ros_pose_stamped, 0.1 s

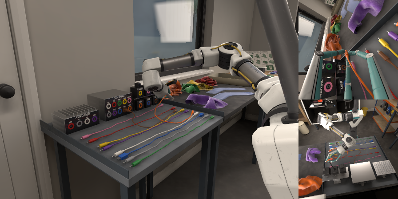R 757 -403 69, 29 -85 -45, -14 42 -90, 6, tips 0 -18 198, 4 2 199, -5 2 199. Base. Camera 87 522 357, 64 -72 -26, -75 -66 0
pose: {position: {x: 0.7569, y: -0.4033, z: 0.0694}, orientation: {x: -0.135, y: 0.839, z: -0.519, w: 0.087}}
gripper: {position: 0.0055}
thumb: {thumb_x: 0.0000, thumb_y: -0.0180, thumb_z: 0.1985}
index: {index_x: 0.0035, index_y: 0.0022, index_z: 0.1987}
middle: {middle_x: -0.0047, middle_y: 0.0023, middle_z: 0.1986}
base: {forward: 0.0000, left: 0.0000, turn_left: 0.000}

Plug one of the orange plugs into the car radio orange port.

pose: {position: {x: 0.7577, y: -0.3659, z: 0.0886}, orientation: {x: -0.216, y: 0.815, z: -0.520, w: 0.140}}
gripper: {position: 0.0093}
thumb: {thumb_x: 0.0000, thumb_y: -0.0066, thumb_z: 0.1949}
index: {index_x: -0.0123, index_y: -0.0068, index_z: 0.1914}
middle: {middle_x: 0.0105, middle_y: -0.0060, middle_z: 0.1914}
base: {forward: -0.0001, left: -0.0001, turn_left: 0.000}
